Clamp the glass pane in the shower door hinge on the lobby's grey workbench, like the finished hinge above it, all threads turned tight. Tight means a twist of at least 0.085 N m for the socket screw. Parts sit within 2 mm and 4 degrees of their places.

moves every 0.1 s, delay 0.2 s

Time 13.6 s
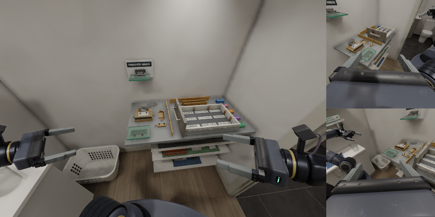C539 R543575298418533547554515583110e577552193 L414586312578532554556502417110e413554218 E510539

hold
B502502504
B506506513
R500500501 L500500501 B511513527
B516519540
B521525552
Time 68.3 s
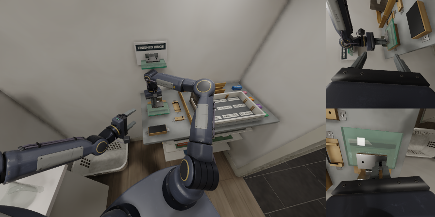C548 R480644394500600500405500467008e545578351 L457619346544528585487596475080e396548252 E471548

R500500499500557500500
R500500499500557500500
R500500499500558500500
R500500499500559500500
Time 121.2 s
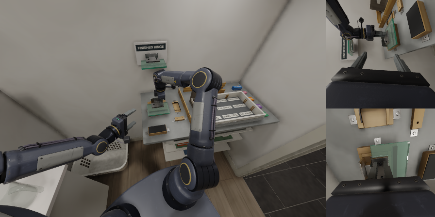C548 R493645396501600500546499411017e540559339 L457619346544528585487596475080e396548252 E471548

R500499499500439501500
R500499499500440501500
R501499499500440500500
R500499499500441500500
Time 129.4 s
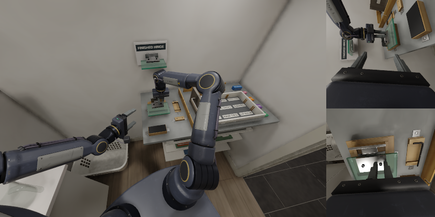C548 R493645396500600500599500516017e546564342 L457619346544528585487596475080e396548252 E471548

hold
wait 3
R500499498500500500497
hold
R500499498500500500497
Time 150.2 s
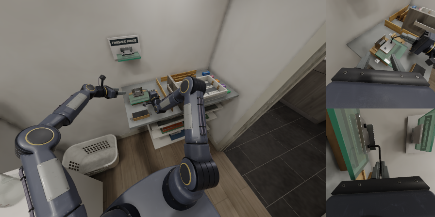C548 R466637428455501589500400502005e530573349 L421625408545555571585500447060e397582288 E471548

R499500493500511500500
R499500493500511500500
R499500493499511499500
R499500493499511500500
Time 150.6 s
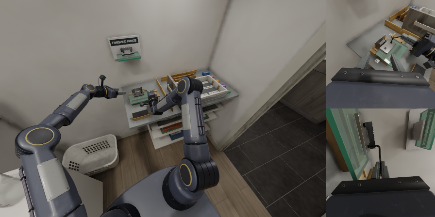C548 R466637426467501594501400501005e525573349 L421625408545555571585500447060e397582288 E471548

R498500494500510500500
R498500494500510500500
R498500494499511500500
R498500493499512500500
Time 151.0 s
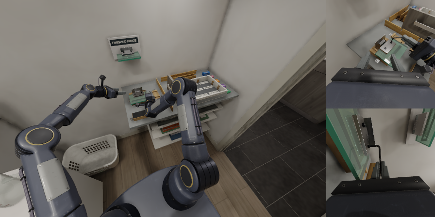C548 R465637424482501598501400501005e519574349 L421625408545555571585500447060e397582288 E471548

R498500494500511500500
R498500494500511500500
R497500494499511500500
R497500494499511500500
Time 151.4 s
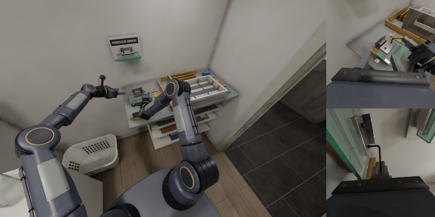C548 R464637422501501600501400501005e512576348 L421625408545555571585500447060e397582288 E471548

R497500494500511500500
R497500495500510500500
R498500496499507500500
R499500497499505500500
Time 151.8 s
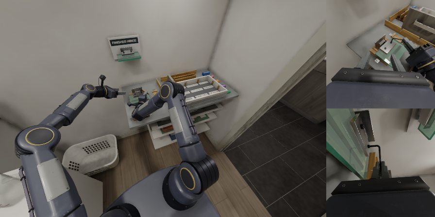C548 R463637420515501599501400501005e506579348 L421625408545555571585500447060e397582288 E471548

hold
R500500498
hold
hold
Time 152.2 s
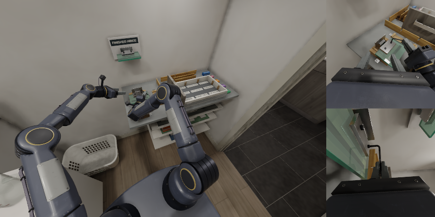C548 R463637419520501598501400501005e504580348 L421625408545555571585500447060e397582288 E471548

R500500499500499500500
R501500500500497500500
R502498501500494500500
R502496502499493500500
R500492501499494500500
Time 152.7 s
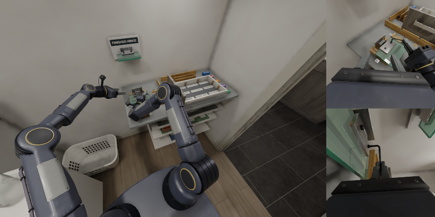C548 R463637420516501599501400501005e506579348 L421625408545555571585500447060e397582288 E471548

R498490501500494500500
R494491502501489500500
R491495503501484500500
R489497503500481500500
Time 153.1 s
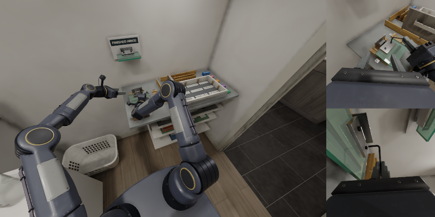C548 R462634421505502600501400502005e510575347 L421625408545555571585500447060e397582288 E471548

R488498503500480500500
R487498503500479501500
R488499502500479500500
R490500502500481500500
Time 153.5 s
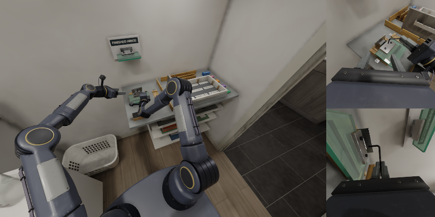C548 R456633423473501596501400502005e517572347 L421625408545555571585500447060e397582288 E471548

R492502501500485500500
R495503500500491500500
R498502499
R499501498500499500500
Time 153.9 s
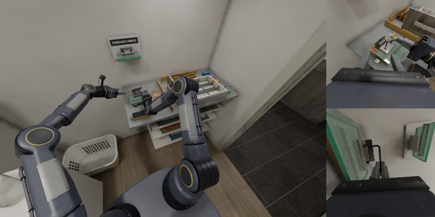C548 R453634423456502590500400502005e523572348 L421625408545555571585500447060e397582288 E471548

R500499499
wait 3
R500500498
R500501498499501500500
R500502498
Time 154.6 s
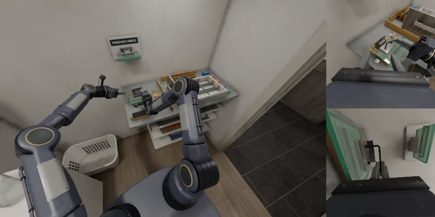C548 R453635423456502590500400502005e523573349 L421625408545555571585500447060e397582288 E471548

R500502498499502500500
R500503498
R500502499
R500502499
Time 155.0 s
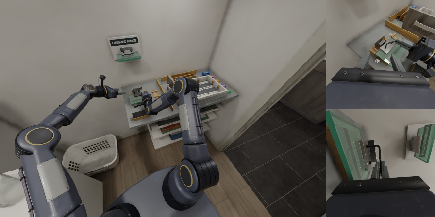C548 R453636423458503590500400504005e522573349 L421625408545555571585500447060e397582288 E471548

hold
hold
R500500498499501500500
R500500497499503500500
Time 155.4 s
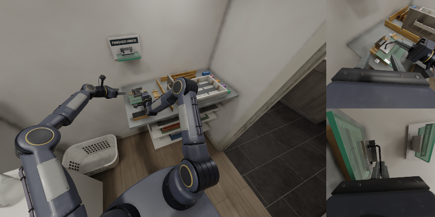C548 R453637423458503591501400503005e522574349 L421625408545555571585500447060e397582288 E471548

R499500496500506500500
R499500495500508499500
R499500494500510499500
R499500494500510500500
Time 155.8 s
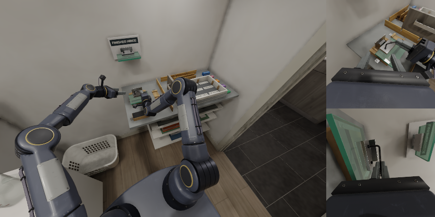C548 R453637422464503593501400503005e519574349 L421625408545555571585500447060e397582288 E471548

R499500493500510500500
R499500493499511500500
R498500494499511500500
R498500494500510500500
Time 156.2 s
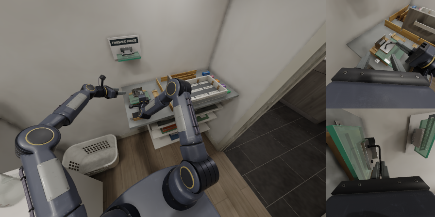C548 R453637420478503598501400503005e513575348 L421625408545555571585500447060e397582288 E471548

R498500494500510500500
R498500494499510500500 L500499499
R498500494499510500500
R498500494500511500500
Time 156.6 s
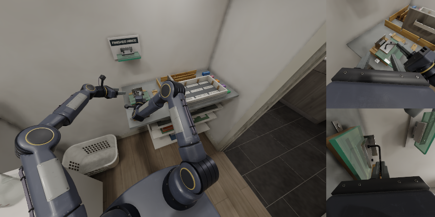C548 R452637418495503600502400503005e506577347 L421625408545555571585500447060e397582288 E471548

R497500494500511500500
R497500494499511500500
R497500495499510500500
R497500495500509500500
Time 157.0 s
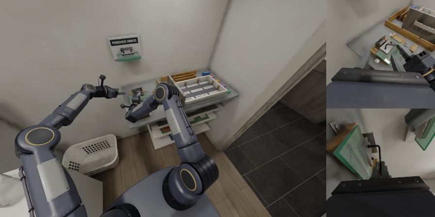C548 R451637416509503600502400503005e500580346 L421625408545555571585500447060e397582288 E471548

R498500496500507500500
R499500497499505500500
hold
hold
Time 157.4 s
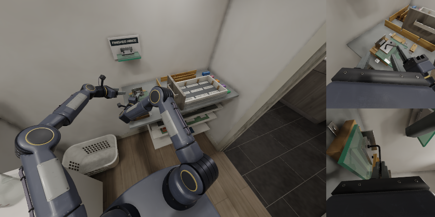C548 R450637415521503598503400502005e495583345 L421625408545555571585500447060e397582288 E471548

hold
R501500499500498500500
R501500500500496500500
R502498501499495500500
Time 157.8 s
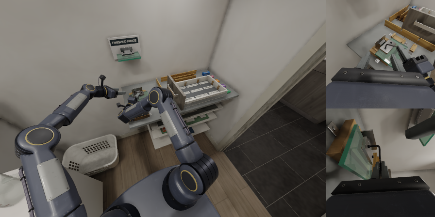C548 R450637414521503598503400502005e495583345 L421625408545555571585500447060e397582288 E471548

R502496502499494500500
R505492504500493500500
R510489506501493501500
R518491512499491503500
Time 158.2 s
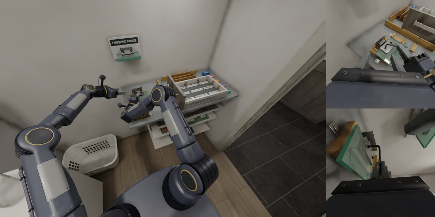C548 R451636415513504599502400503005e499580346 L421625408545555571585500447060e397582288 E471548

R524495517496490506500
R527498517492495511500
R525501514487502517500
R523503512484507521500
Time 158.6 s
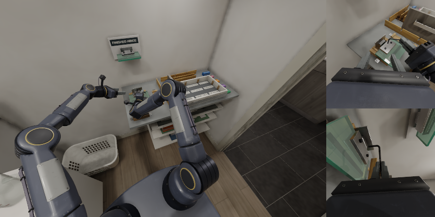C548 R460634422502510600510401510005e512573347 L421625408545555571585500447060e397582288 E471548

R523504512482510523500
R522505511482510523500
R521506510482510523500
R520509509481510523500
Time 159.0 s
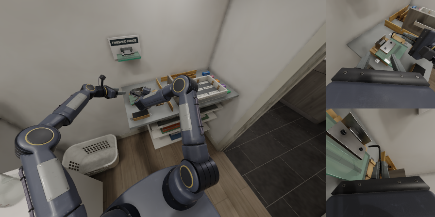C548 R469636427506535593542414530005e524570347 L421625408545555571585500447060e397582288 E471548

R519511509481510522500
R519511509482510522500
R519512509482510523500e526511505
R518514508482510523500e526515506
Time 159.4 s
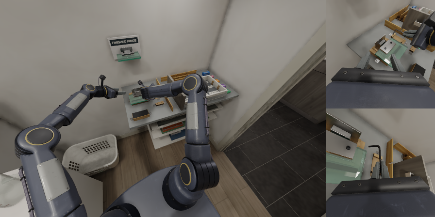C548 R477640432504561579571443541005e535570347 L421625408545555571585500447060e397582288 E471548

R518517508483510522500e524519507
R517521508483510521500
R516523507484509520500
R512522505488506516500
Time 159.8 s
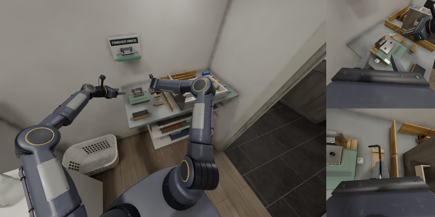C548 R484648436491578562590480539005e545577350 L421625408545555571585500447060e397582288 E471548

R508519503492504510500
R503514501496502505500
R501509499
R500503498
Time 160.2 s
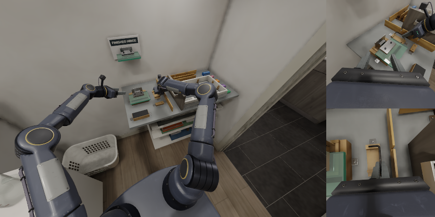C548 R488656438482584551594500534005e550585352 L421625408545555571585500447060e397582288 E471548

hold
hold
hold
R499499499
R499500499
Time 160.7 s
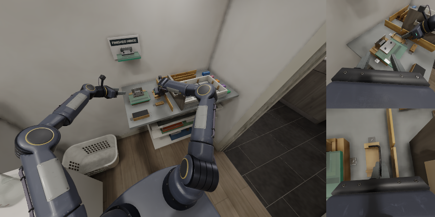C548 R488657438482584551594500534005e550585352 L421625408545555571585500447060e397582288 E471548

R500502499
R500503499
hold
R499501498499500500516
hold
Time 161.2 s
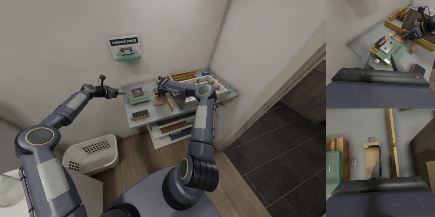C548 R488658438481584552594500534005e550586353 L421625408545555571585500447060e397582288 E471548

hold
R500501499500500499500
hold
hold
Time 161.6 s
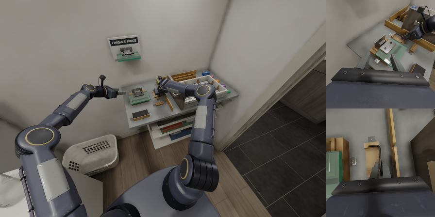C548 R488659438482584551594500534021e550586353 L421625408545555571585500447060e397582288 E471548

hold
hold
R500496497
R500491496
R501483493
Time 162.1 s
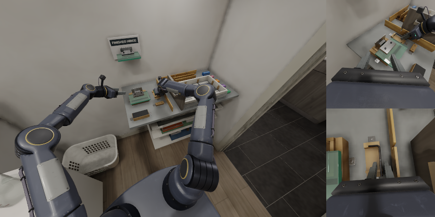C548 R488658438482584551594500534021e550586353 L421625408545555571585500447060e397582288 E471548

R500477490
R496473485
R491471480
R487471476501498501500
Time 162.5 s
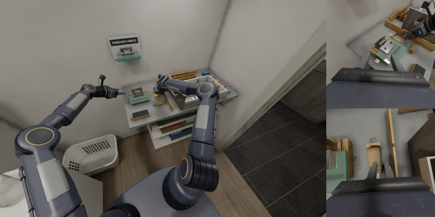C548 R488650434482584551594500534021e551580350 L421625408545555571585500447060e397582288 E471548

R485473475503495501540
R485476477504491502540
R486479481506488503540
R487481483507487504540
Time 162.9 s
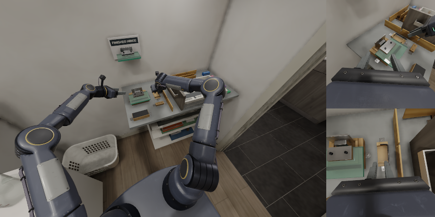C548 R482639425477582553592500540021e554571345 L421625408545555571585500447060e397582288 E471548

R489483484506487504540
R491486487505489503540
R494491491504492502540
R496495496502496501535
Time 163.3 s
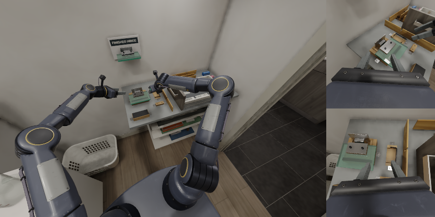C548 R477632419464576554583500556075e559568341 L421625408545555571585500447060e397582288 E471548

R498498498
hold
hold
hold
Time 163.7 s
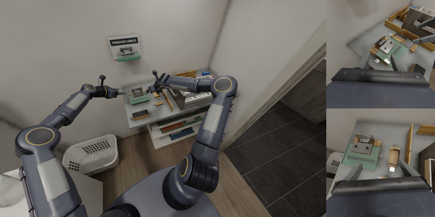C548 R476631418461574554581500559110e560568340 L421625408545555571585500447060e397582288 E471548

hold
hold
hold
hold
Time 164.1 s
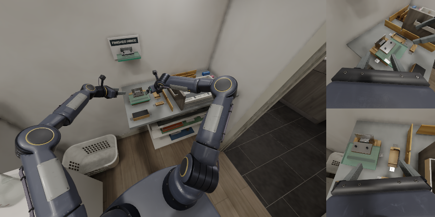C548 R476632418461574554581500559110e560568340 L421625408545555571585500447060e397582288 E471548

hold
hold
hold
hold
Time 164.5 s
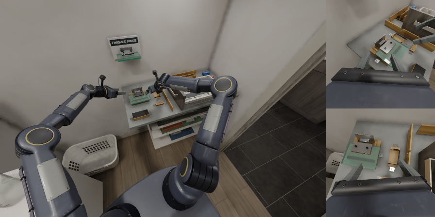C548 R476632418461574554581500558110e560568340 L421625408545555571585500447060e397582288 E471548

done
